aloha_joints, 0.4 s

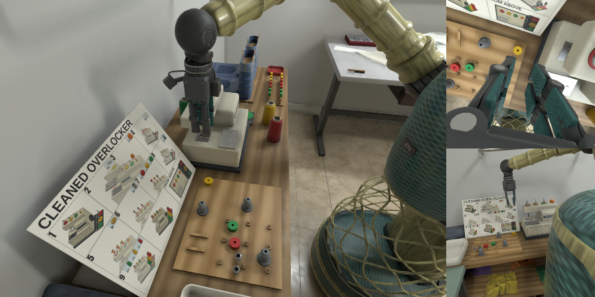R joints 129 8 52 74 -44 -77 55, 831 58 241, 0 0 -100, -15 -99 0, 26. Torso joints 470. Base. Camera 750 582 617, 4 -75 -66, -100 -5 0
[2.245, 0.145, 0.907, 1.294, -0.760, -1.349, 0.966, 0.23, 0.470, 0.000, 0.000, 0.000]

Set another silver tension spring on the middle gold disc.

[2.192, 0.034, 0.972, 1.281, -0.783, -1.314, 0.830, 0.23, 0.469, 0.000, 0.000, 0.000]
